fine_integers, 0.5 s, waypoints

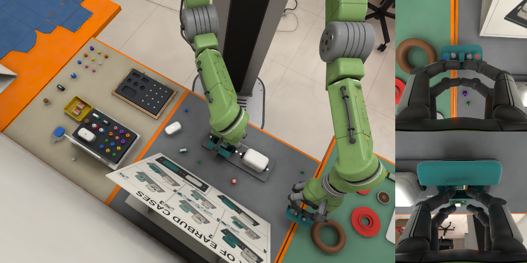R 440 -34 39, -19 8 -98, -41 -91 0, 19, tips 19 -18 147, 18 17 147, -18 19 146, -18 -18 146. L 651 197 64, 28 -14 -95, -43 -90 0, 4, tips 19 10 131, 18 -10 131, -18 -6 130, -18 6 130. Base. Camera 741 -102 853, -35 -4 -94, -11 99 0
44048,-3374,3863,-30145,6465,3223,1927,1879,-1780,14682,1842,1747,14683,-1842,1862,14642,-1842,-1818,14647,65079,19730,6382,29597,-6614,4693,420,1859,1040,13117,1842,-980,13102,-1842,-597,12978,-1842,619,12978,0,0,0

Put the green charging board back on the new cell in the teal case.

41164,-1825,5804,-30377,6532,2058,1197,1879,-1483,14583,1842,1516,14573,-1842,1483,14540,-1842,-1445,14548,65081,19732,6387,29609,-6619,4693,23,1859,693,12865,2142,-429,12798,-1842,-211,12768,-1842,198,12710,-1,-2,0
